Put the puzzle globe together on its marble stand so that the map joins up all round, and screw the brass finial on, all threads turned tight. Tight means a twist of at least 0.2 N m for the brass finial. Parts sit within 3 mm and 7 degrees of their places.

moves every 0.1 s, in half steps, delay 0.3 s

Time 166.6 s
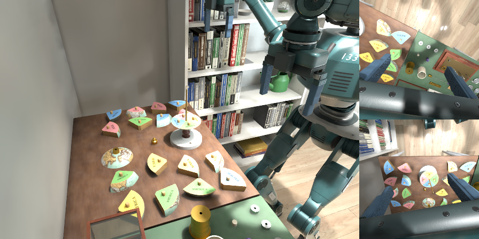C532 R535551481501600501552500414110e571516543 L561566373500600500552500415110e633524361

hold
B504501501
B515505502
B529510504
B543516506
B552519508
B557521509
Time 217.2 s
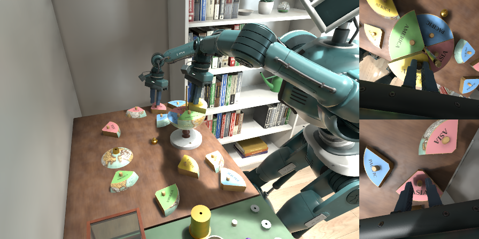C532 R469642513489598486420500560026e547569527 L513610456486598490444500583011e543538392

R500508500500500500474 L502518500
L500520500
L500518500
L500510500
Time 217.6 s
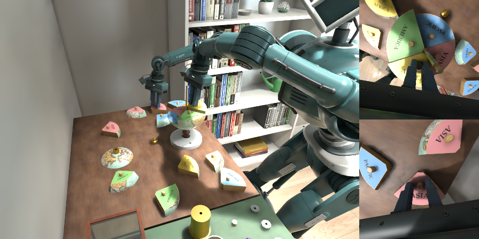C532 R469646513489598486420500560026e546571526 L512613456485598490444500583011e543539392

hold
L500502500
hold
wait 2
L500502500500500500515
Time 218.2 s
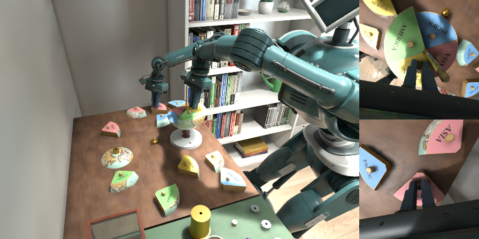C532 R469646513490598486420500560011e546571526 L512615456485598490444500583011e542541393

hold
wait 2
R502484500500498500500 L502492500
R502458498500496500500 L502476500
R514430481500486500500 L506458498
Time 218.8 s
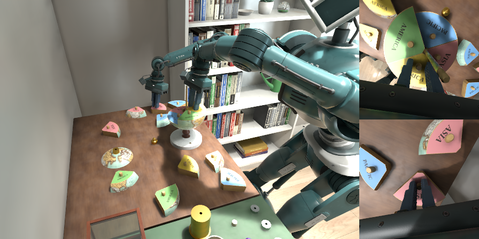C532 R469646513490598486420500560011e546571526 L512615456485598490444500583026e542541393

R534414453500470500500 L511448493500498502500
R550412430500452500500 L522456470500496502500
R561422418500436500500e519442516 L537476433500492500500
R563430413500422498500 L544502401500490498500
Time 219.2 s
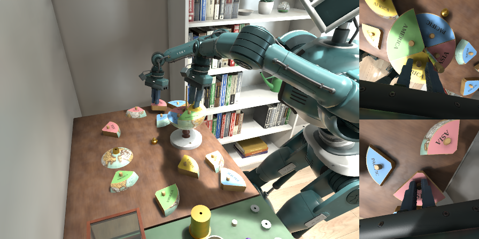C532 R470638512490598485417500556011e548567528 L513611456485598490444500583026e543539392

R565438413500416498500 L545522383500486498500
R565442411500416498500 L544536379500484498500
R565444409500420498500 L541544381500482498500
R564450407498428498500 L539548381498482500500e519494411
